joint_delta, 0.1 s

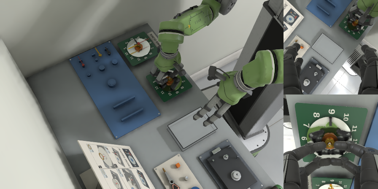R joints -25 -10 15 104 126 140 137, 373 -60 35, 0 0 -100, 97 23 0, 14, tips 17 -16 131, 18 14 130, -18 6 127, -18 -7 127. L joints 11 -38 43 129 130 162 154, 346 163 213, 31 -28 -91, -71 -70 -2, 126, tips 18 74 147, 18 -74 147, -18 -74 147, -18 74 147. Torso joints 783. Base. Camera 717 499 1054, -20 -45 -87, -92 39 1

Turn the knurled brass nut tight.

R497502496498501498519486t501514492i500479487m500488492r500513492 L501500502498500501499500 B500500500
